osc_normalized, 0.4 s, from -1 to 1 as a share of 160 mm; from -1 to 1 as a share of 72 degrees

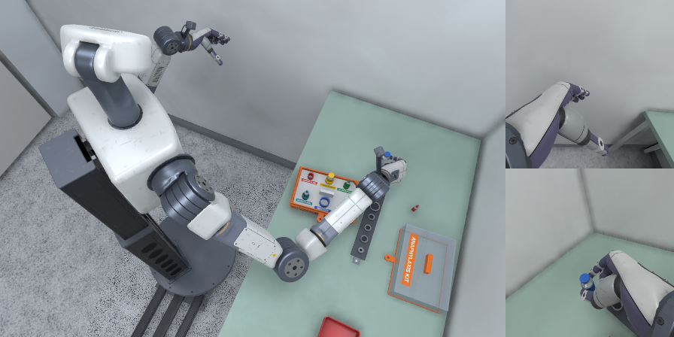R 707 -347 134, 42 63 -65, 83 -55 0, 9, tips 15 30 124, 15 66 125, 7 44 64, -9 41 57, -21 41 52. L 484 306 232, 53 -52 -67, -70 -71 0, 96, tips 15 12 123, 21 -106 124, 4 -106 125, -13 -107 122, -28 -104 102. Base. Camera 32 -570 1171, 25 39 -89, 82 -57 -2

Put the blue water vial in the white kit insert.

[-0.650, 0.038, 0.039, -0.002, -0.001, -0.068, 1.00, 0.000, 0.000, 0.000, 0.000, 0.000, 0.000, 0.000, 0.006, -0.003, -0.005, 0.006, -0.009, 0.000, 0.000, 0.000, 0.000, 0.000, 0.000, 0.000, 0.000, 0.000, -1.00, 0.000, 0.000, 0.000, 0.000, 0.000, 0.000, 0.000, 0.000, 0.000, 0.000, 0.000, 0.000, 0.000, 0.000, 0.000, 0.000, 0.000, 0.000]
